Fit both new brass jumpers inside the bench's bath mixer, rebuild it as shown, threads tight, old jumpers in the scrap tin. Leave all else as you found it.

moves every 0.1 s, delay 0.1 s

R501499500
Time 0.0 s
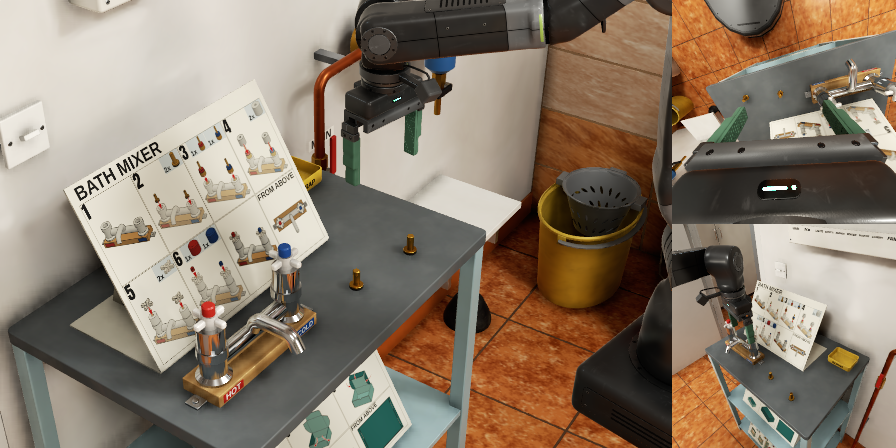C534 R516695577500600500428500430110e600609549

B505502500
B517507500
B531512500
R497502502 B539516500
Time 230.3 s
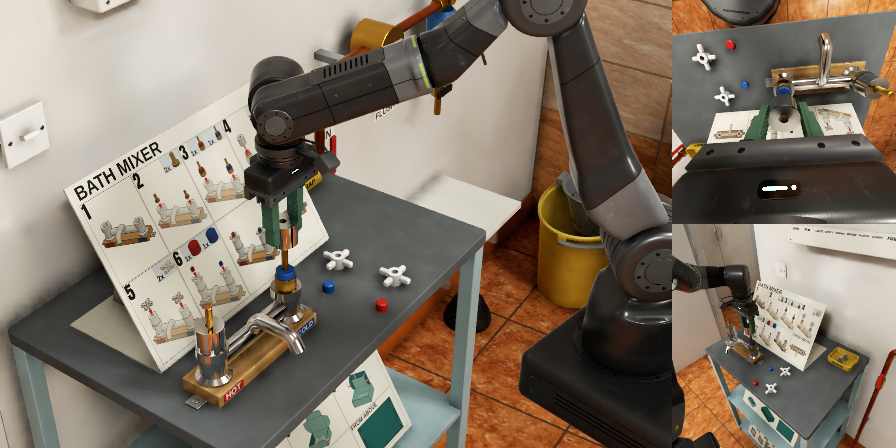C534 R481719568501600500442500419041e561617553

hold
R501499500
hold
R501500500
R501502499
R501506500
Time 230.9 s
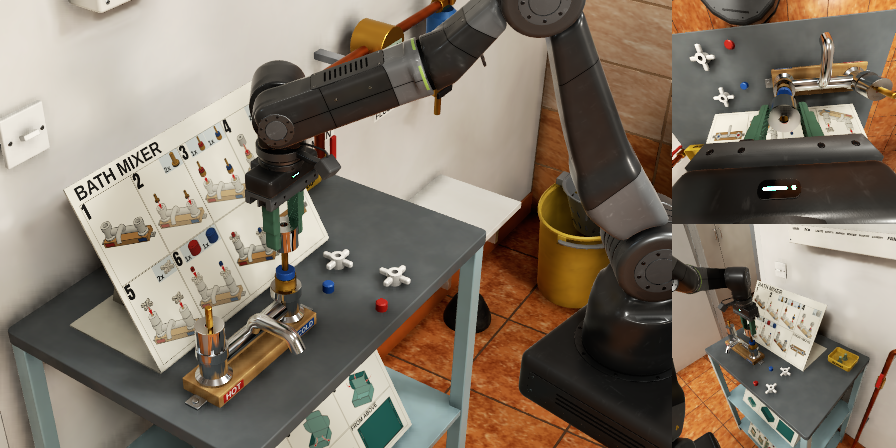C534 R481720569501600500442500419041e560617553

R502509500
R502512500
R501514500
R501515500
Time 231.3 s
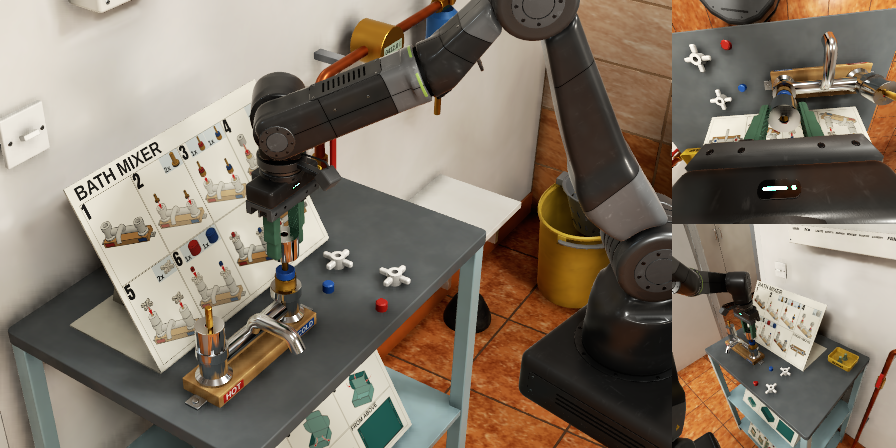C534 R481725568501600500442500419041e559618553

R501516500
R502516501
R502516501
R501516500
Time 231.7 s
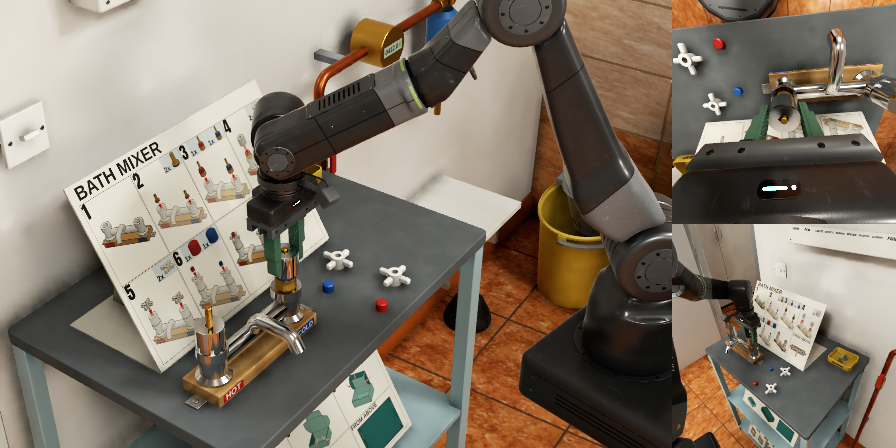C534 R481733569501600500442500419041e555620553

R501515500
R501510500
R501505500
hold
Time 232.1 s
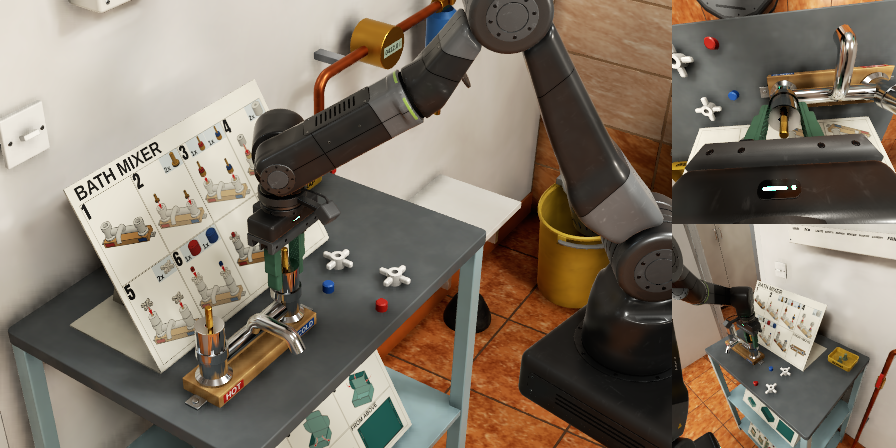C534 R481738568501600500442500419041e552622553

hold
R502500500500500500519
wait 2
R501500500
hold
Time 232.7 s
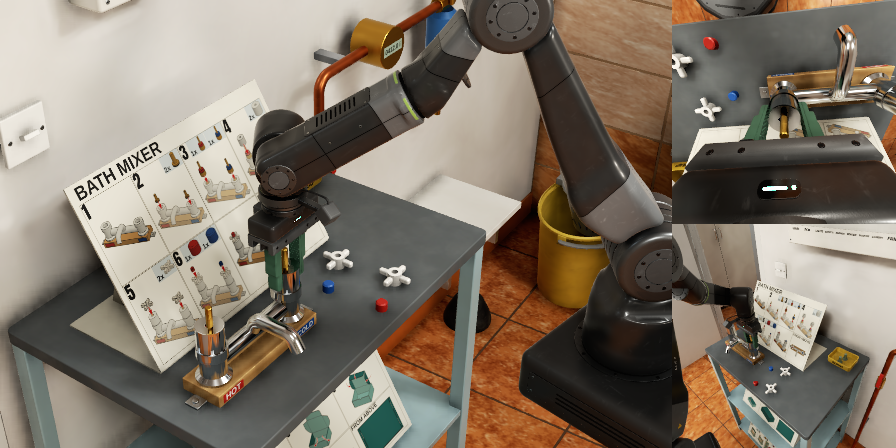C534 R481739568500600500442500419052e551622553

hold
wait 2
R501492500
R501482500
R502468500
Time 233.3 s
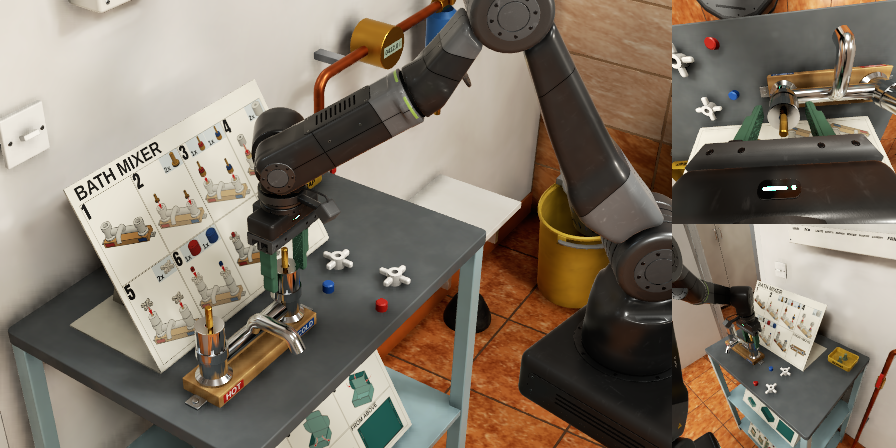C534 R481737568501600500442500419060e552622553

R502459501
R506461503
R512470507500500500515
R524486515
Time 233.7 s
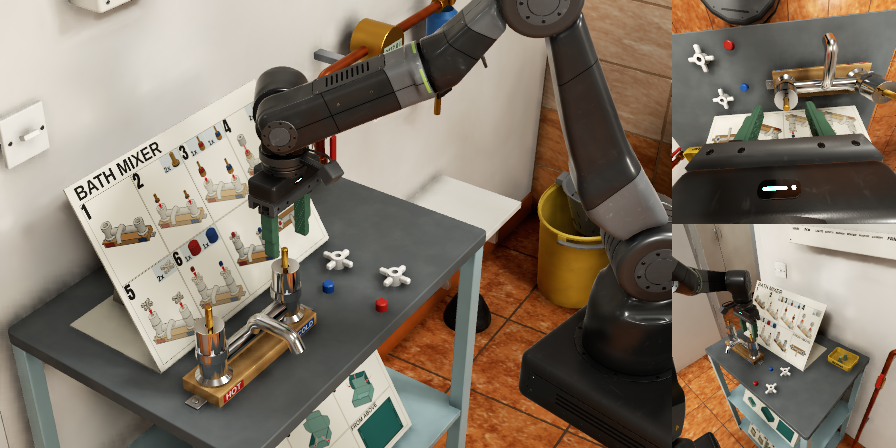C534 R482721569500600500442500419060e560617553

R536501523
R542512527
R543519527
R542525526
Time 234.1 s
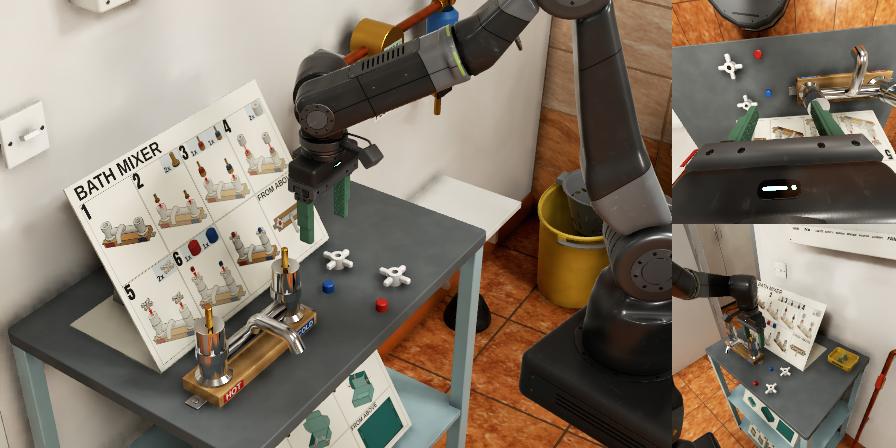C534 R497723579500600500442500419075e570613556

R541529526
R539532525
R536535523
R531537519
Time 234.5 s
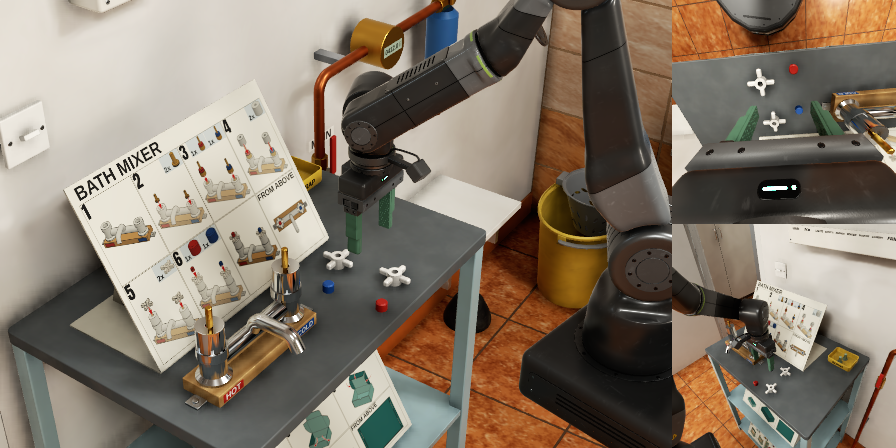C534 R515736590500600500442500419075e573612561

R524537515
R515530509
R507519504
R502509501
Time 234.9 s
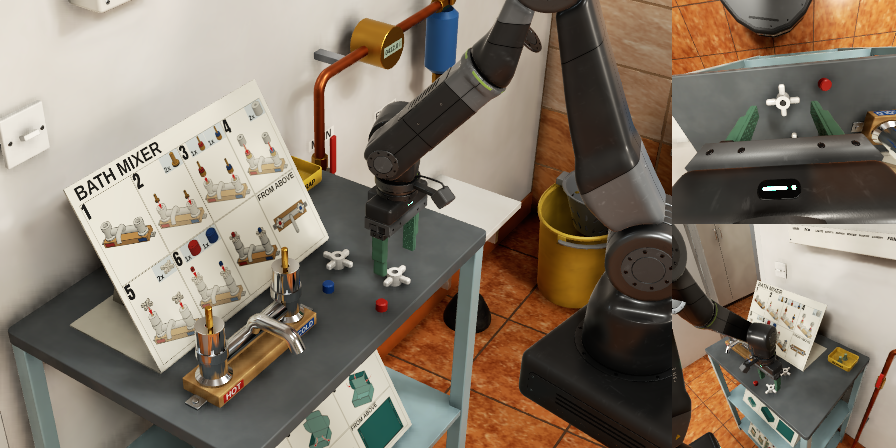C534 R523751596500600500442500419075e567615566

hold
hold
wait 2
R501507500
R501515500500499500500
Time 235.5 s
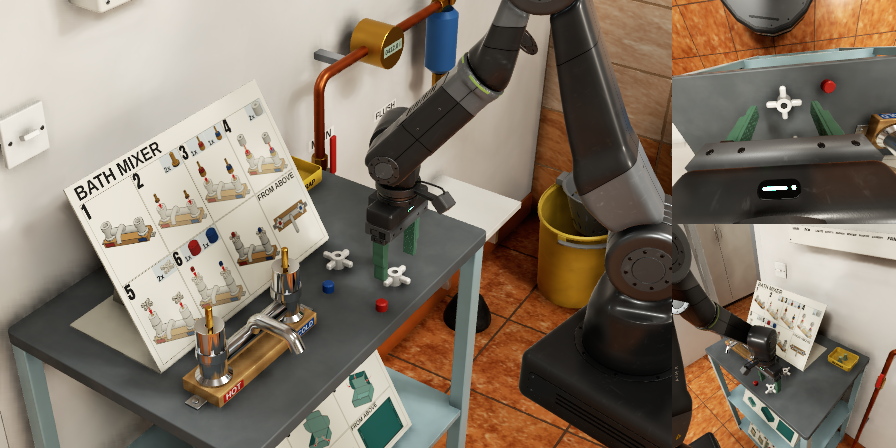C534 R524752596500600500442500419075e565616567

R501517500
R501514500
R501508500
hold
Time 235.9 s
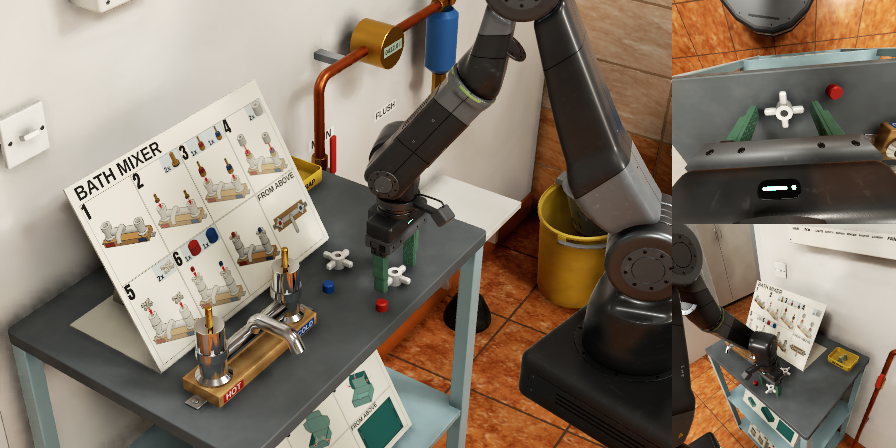C534 R524759596501600500443500418075e559619568

hold
R501499499500500500460
R501500499500500500460
R501500500500500500460
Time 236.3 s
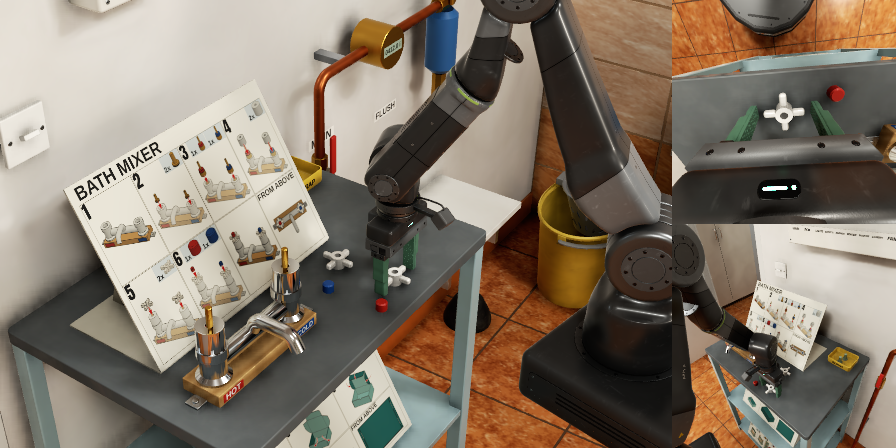C534 R524759595501600500443500418075e558619569

hold
R501499500500500501460
R501499500500500501490
R501499500500500500490
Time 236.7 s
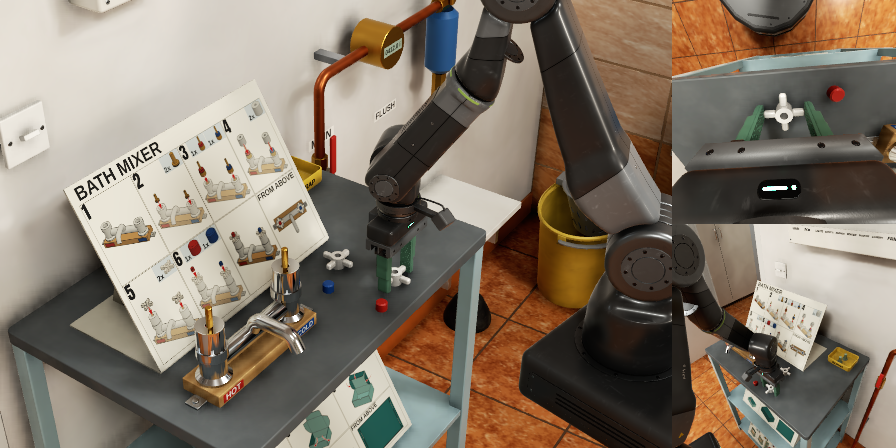C534 R524759596500600500443500418057e558619569

R500499500500500500490
hold
R501500500
hold
hold
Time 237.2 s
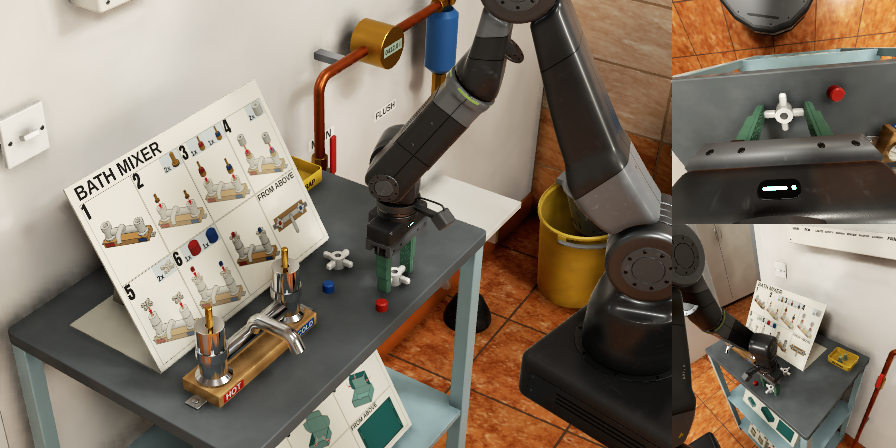C534 R524759596500600500443500418057e558619569

hold
R501493500
R500484499
R495472495
R490463489
R483460483
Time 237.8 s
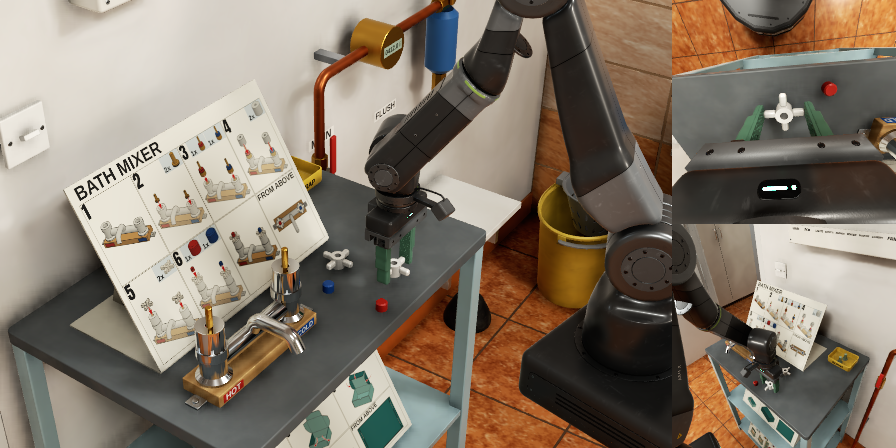C534 R523753595500600500443500418057e564616566

R477461478
R473464474
R471467472
R469470470
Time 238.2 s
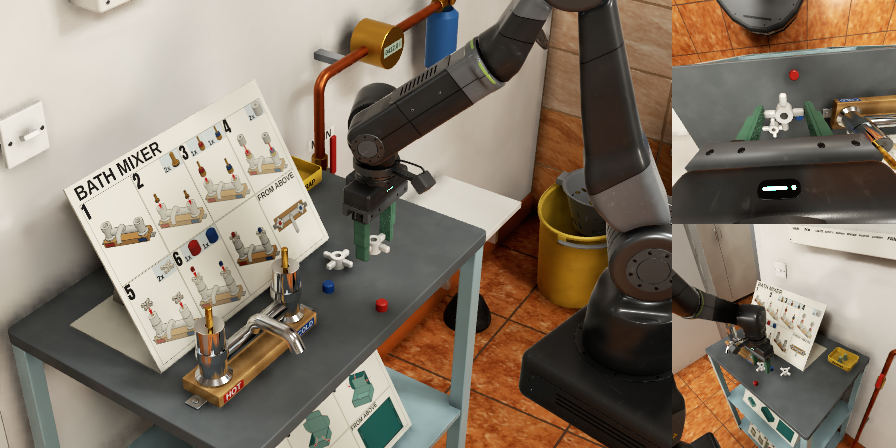C534 R513736586500600500443500418057e573612559

R467473469
R466475469
R466477469
R466479468500501500500
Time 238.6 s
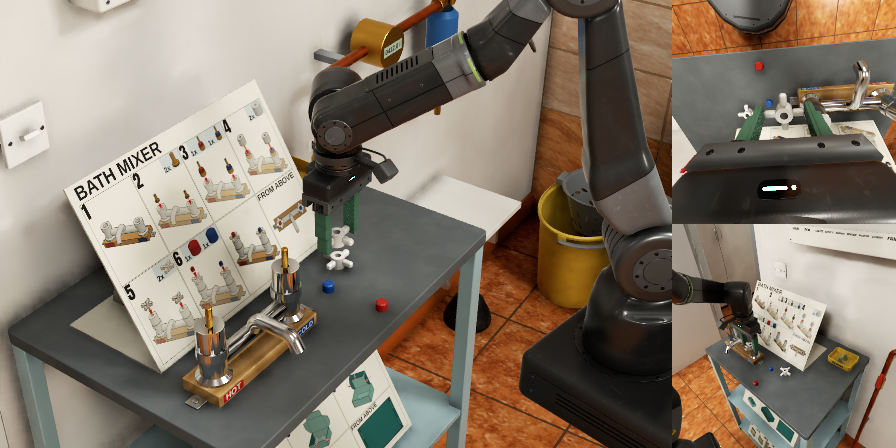C534 R498724572500600500443500418057e572612554

R465481467
R464482466
R464484466
R464488466
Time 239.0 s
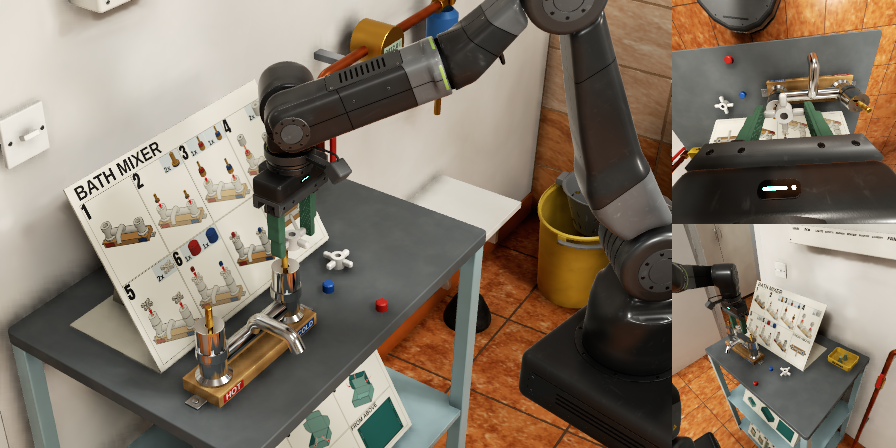C534 R482715558501600501442501419057e564615549

R463491466
R463496466
R465503467
R472514473
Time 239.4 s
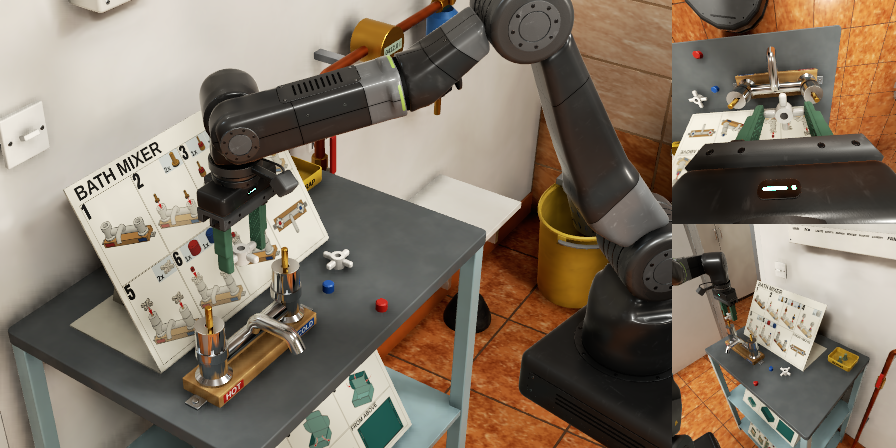C534 R465711543501600501442501419057e553622542

R481521481
R491520491
R498515498
R502508501
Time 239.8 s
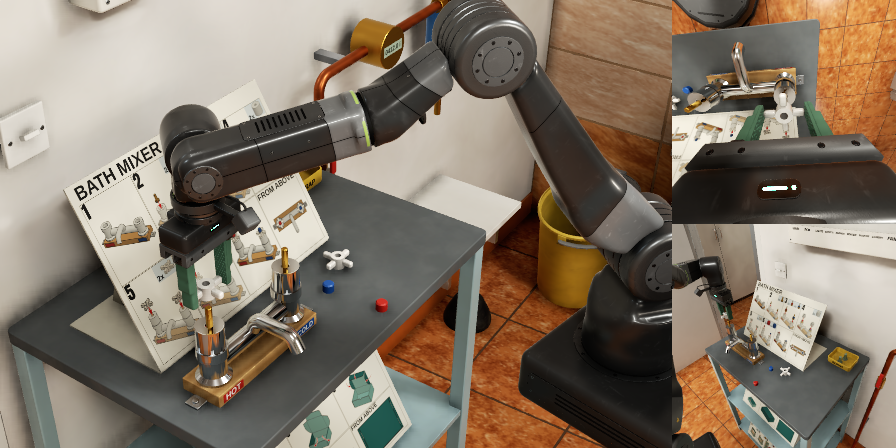C534 R456719534501600501442501419057e543629538

hold
R501499500
hold
hold
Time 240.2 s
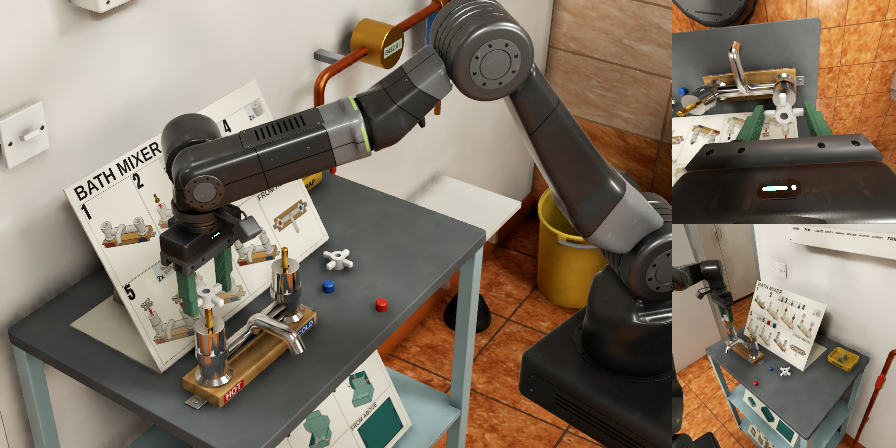C534 R456721534500600500442501419057e542630538

R502500500
R502502500
R502505500
R501507500
R501505500
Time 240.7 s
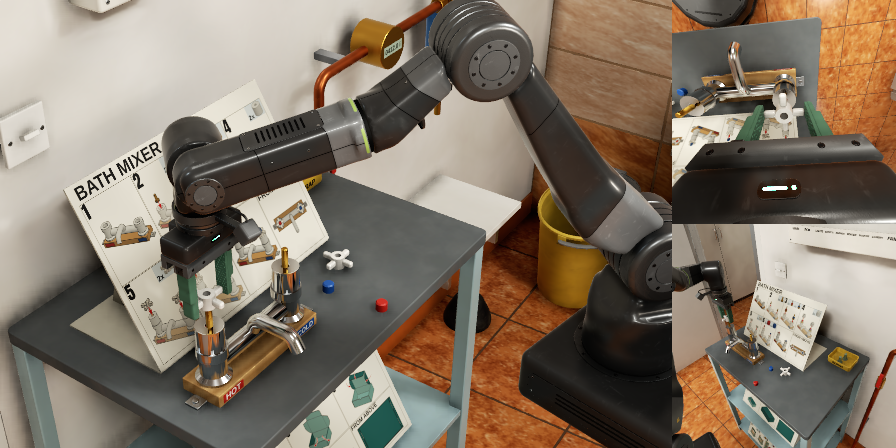C534 R456723534501600500442501419057e542630537

hold
hold
hold
R501506500
R501513500
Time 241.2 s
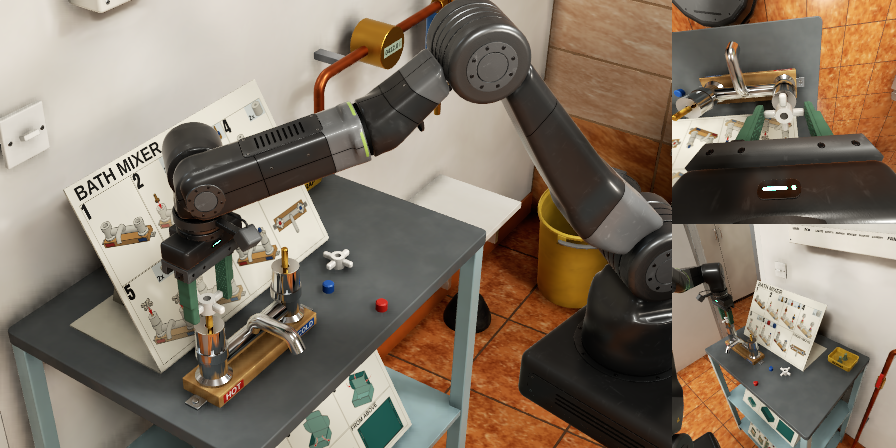C534 R456724534500600500442501419057e542631537

R501514500
R501510501
R501506501
R501504500
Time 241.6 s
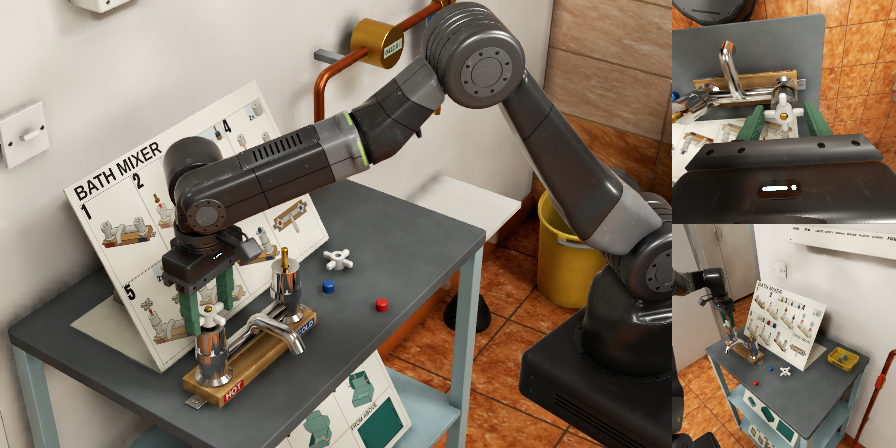C534 R456730534501600500442501419057e540632537

hold
hold
R501500500500500500518
hold
hold
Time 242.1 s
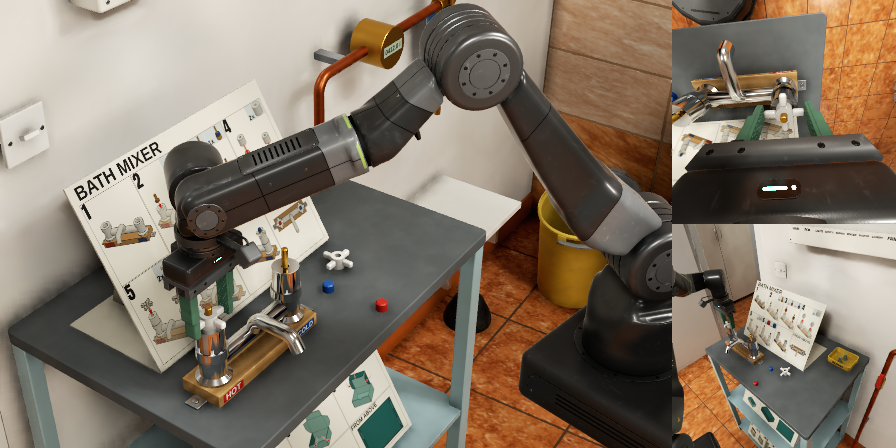C534 R456731534501600500442501419057e539633537

hold
hold
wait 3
R501492500
R501484501
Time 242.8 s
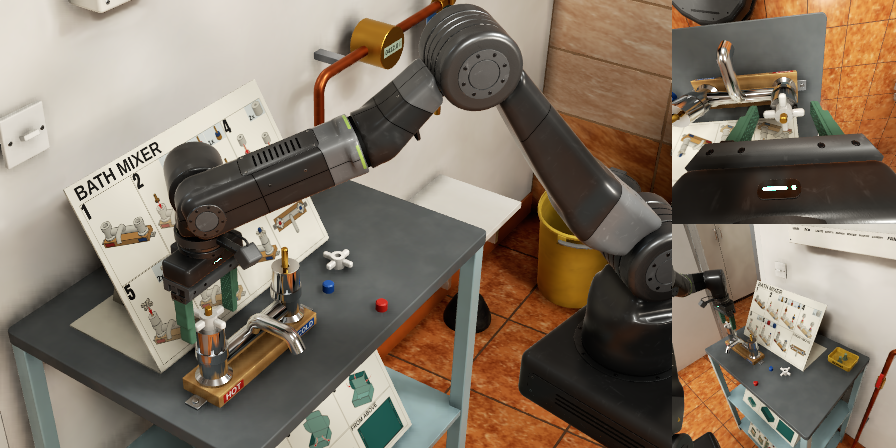C534 R456731534501600500442501419075e539633537

R502474501
R504469503
R509470513
R516476525
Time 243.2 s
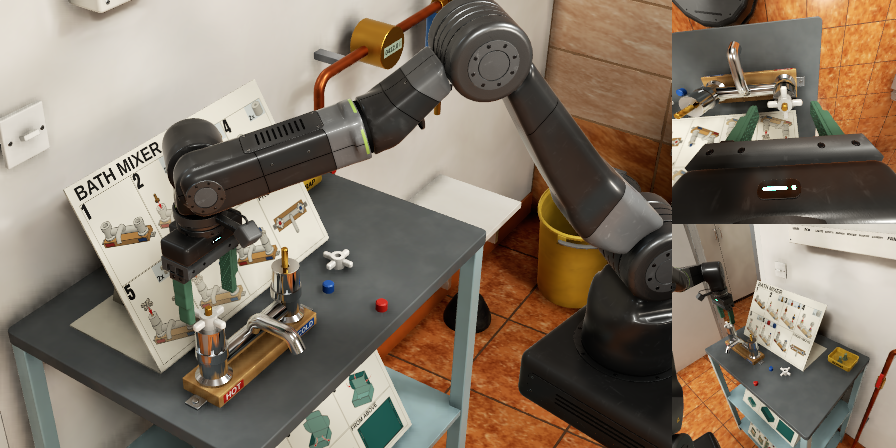C534 R456721534500600500442501419075e543630538

R522483536
R526490543
R528496546
R529501546
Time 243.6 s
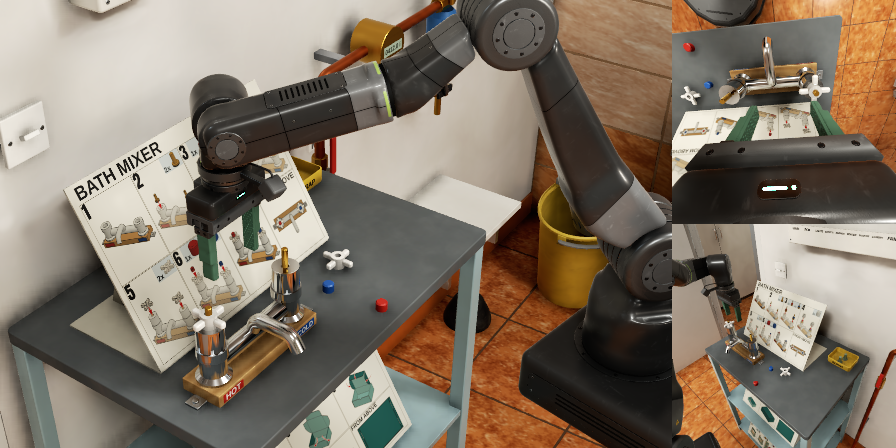C534 R465714549500600500442500419075e552622545

R529505545500500500500
R528507545
R528510545
R527513544
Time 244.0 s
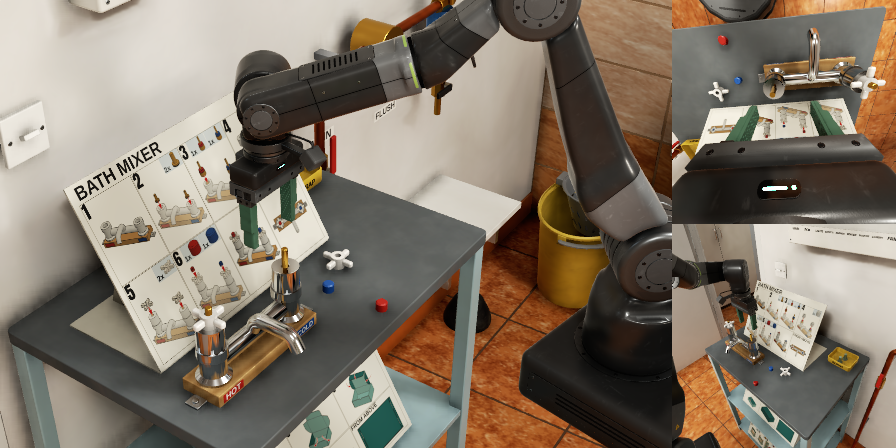C534 R477716569500600500442500419075e559617553

R527516543
R526520542
R526524541
R524527538
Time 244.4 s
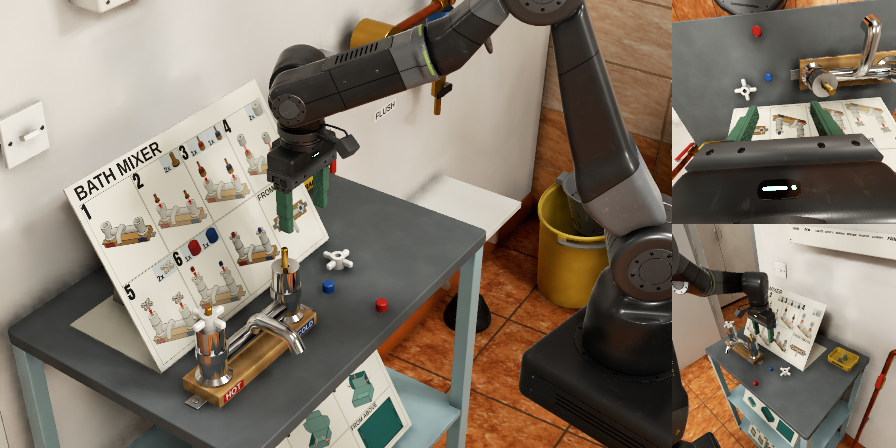C534 R489723588500600500442500419075e563616560

R522532534
R519537530
R515540523
R511540515
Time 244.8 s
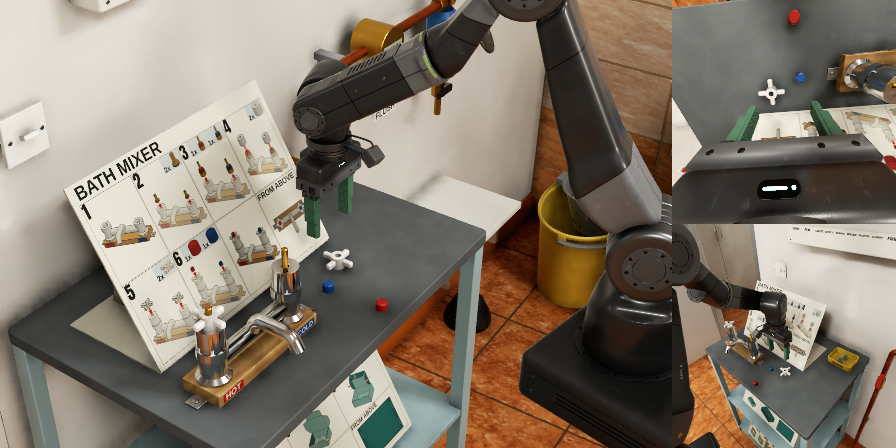C534 R498738603500600500442500418075e559619568

R506530508
R503518503
R502508500
hold
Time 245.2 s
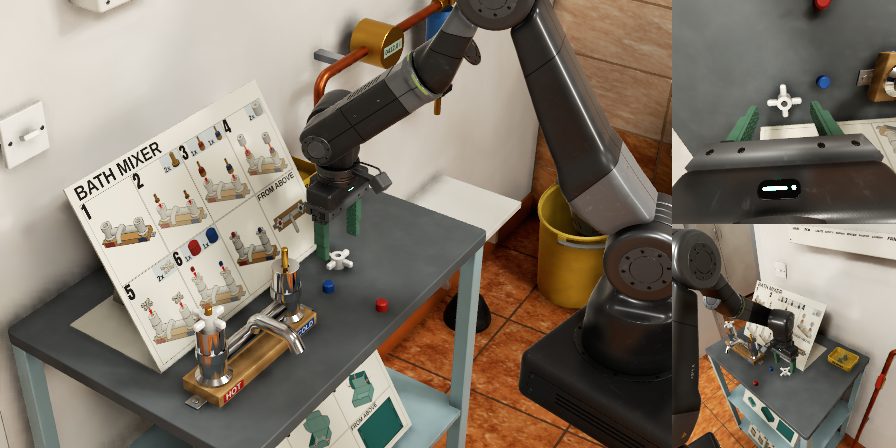C534 R501751607501600500442500419075e552624573

hold
hold
hold
R501507500
R501515499
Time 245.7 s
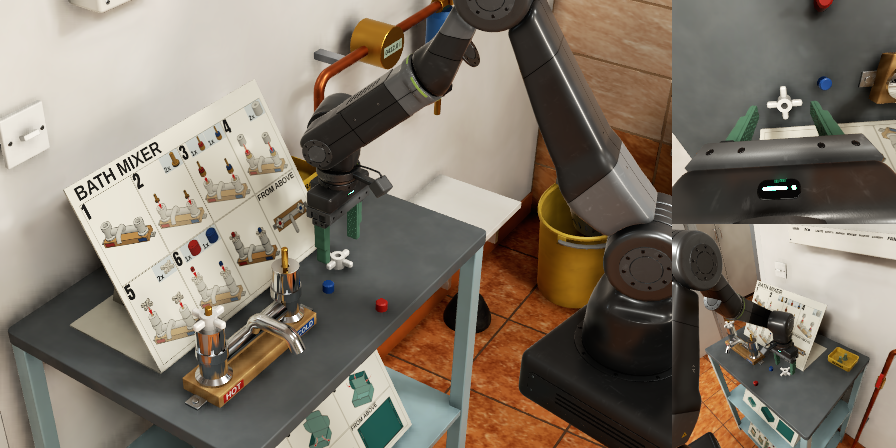C534 R501752607500600500442500419075e552624573

R501517499500499500500
R500514500
R501508500
R501502500
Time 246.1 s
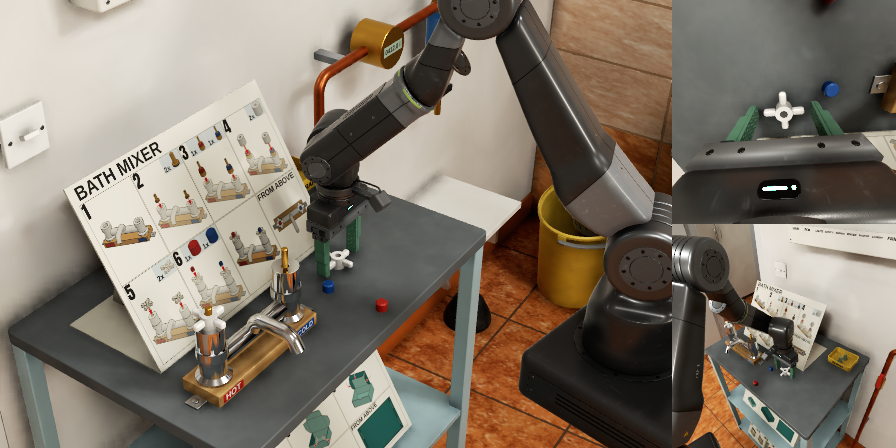C534 R500759607501600500443500418075e547627574

hold
R501499500500500500460
R501499500500500500460
R501499500500500500460
hold
R501499500500500501460
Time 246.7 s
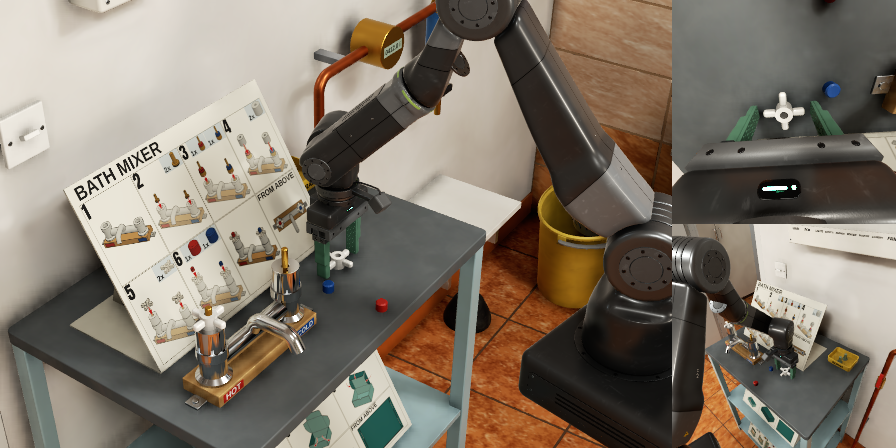C534 R501759607501600500443500418064e547628575

R501499499500500501490
R502499499500500500490
R501499500500500500490
R501499500
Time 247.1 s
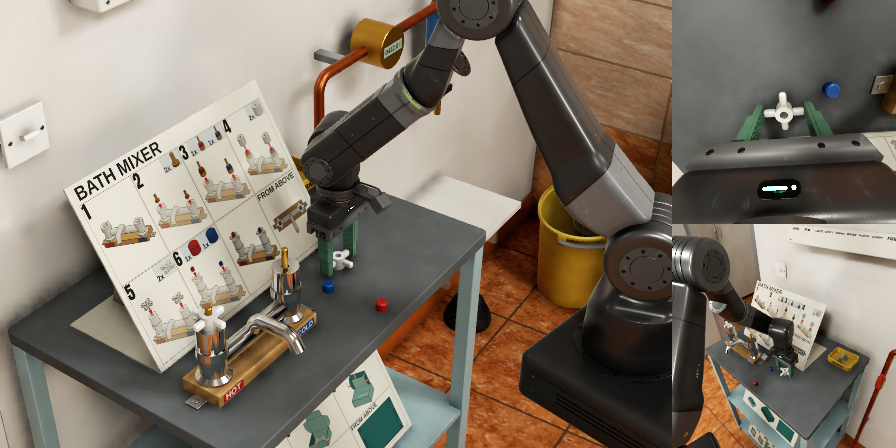C534 R501759607500600500443500418057e547628574

hold
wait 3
R501493500
R501484499
R498471494
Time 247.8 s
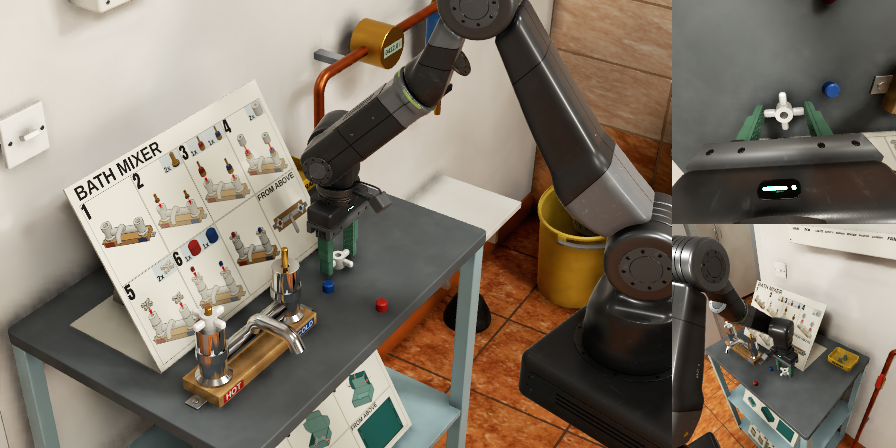C534 R500759607500600500443500418057e548627574

R495461488
R491457480
R488457474
R486459469
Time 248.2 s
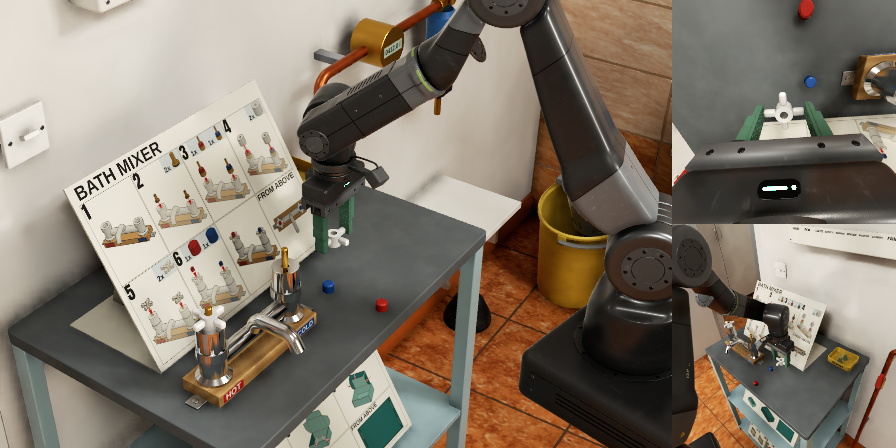C534 R498743602500600500443500418057e556621569

R485462467
R483465465500501500500
R482468463
R482472461
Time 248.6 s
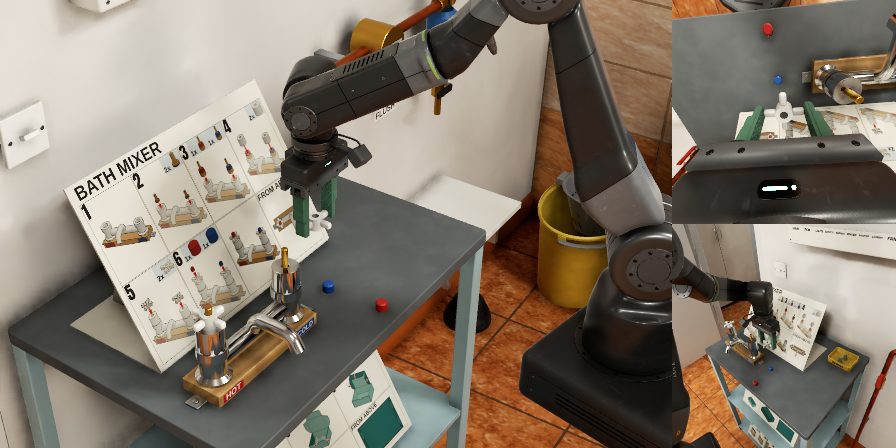C534 R491727588500600501442501418057e563616560

R482476461499500500500
R485488467
R489501476
R495509487
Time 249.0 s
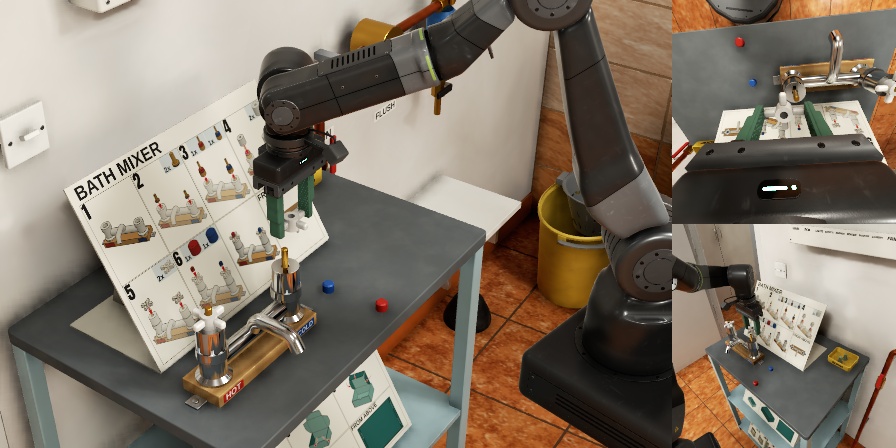C534 R483717572500600500442501419057e563616554

R499511496
R501508500
hold
hold
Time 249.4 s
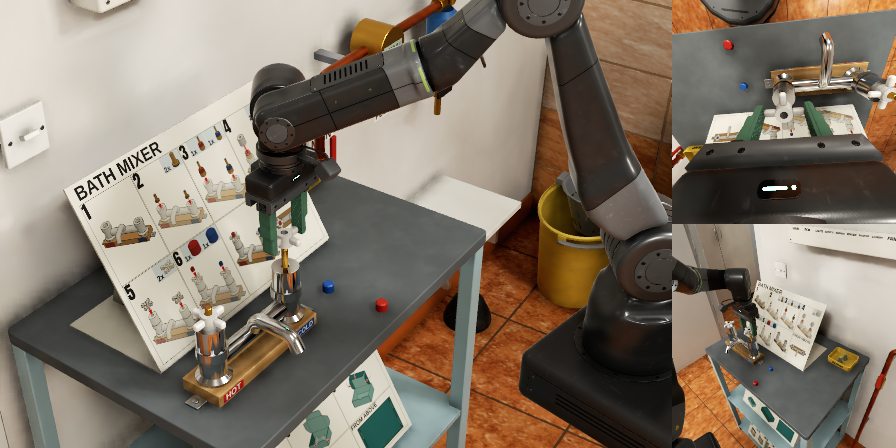C534 R481721568500600500442500419057e560617553

hold
R501500501
R501502501
R502505501
R502507500
